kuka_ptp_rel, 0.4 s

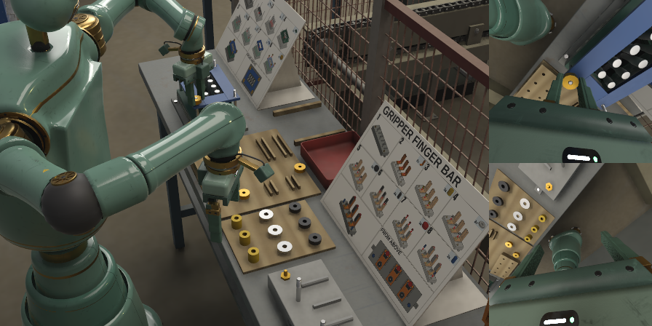R joints 121 49 -105 104 -109 109 -152, 471 -245 220, 0 -1 -100, -17 -99 1, 110. L joints 103 84 -98 138 121 -105 -126, 322 332 121, 1 -1 -100, 55 83 0, 28. Torso joints 329. Base. Camera 607 -1144 1041, -8 79 -61, 100 9 -2

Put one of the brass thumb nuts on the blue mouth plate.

L: PTP_REL {A1 -1.45, A2 0.12, A3 1.40, A4 0.06, A5 -0.38, A6 0.12, A7 22.97}
L: GRIP(43.0)
